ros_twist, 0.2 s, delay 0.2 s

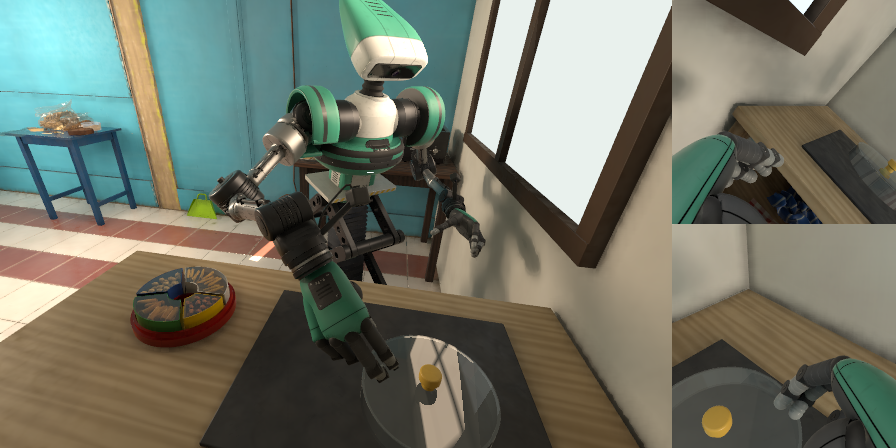R 633 -389 126, 16 50 -85, 95 -32 -1, 56, tips 15 11 125, 24 82 125, 6 82 125, -10 40 66, -22 39 60. L 401 66 60, 26 -93 -26, -96 -26 -1, 96, tips 15 12 123, 21 -106 124, 4 -106 125, -13 -107 122, -28 -104 102. Base. Camera 866 -607 467, -76 47 -44, 51 86 3

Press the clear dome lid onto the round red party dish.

right_twist: {linear: {x: 0.046, y: 0.036, z: -0.027}, angular: {x: 0.01, y: -0.01, z: 0.02}}
right_gripper: {position: 0.056}
right_thumb: {thumb_x: 0.000, thumb_y: 0.000, thumb_z: 0.000}
right_index: {index_x: 0.000, index_y: 0.000, index_z: 0.000}
right_middle: {middle_x: 0.000, middle_y: 0.000, middle_z: 0.000}
right_ring: {ring_x: 0.000, ring_y: 0.000, ring_z: 0.000}
right_little: {little_x: 0.000, little_y: 0.000, little_z: 0.000}
left_twist: {linear: {x: 0.000, y: 0.000, z: 0.000}, angular: {x: 0.00, y: 0.00, z: 0.00}}
left_gripper: {position: 0.096}
left_thumb: {thumb_x: 0.000, thumb_y: 0.000, thumb_z: 0.000}
left_index: {index_x: 0.000, index_y: 0.000, index_z: 0.000}
left_middle: {middle_x: 0.000, middle_y: 0.000, middle_z: 0.000}
left_ring: {ring_x: 0.000, ring_y: 0.000, ring_z: 0.000}
left_little: {little_x: 0.000, little_y: 0.000, little_z: 0.000}
cmd_vel: {linear: {x: 0.000, y: 0.000}, angular: {z: 0.00}}
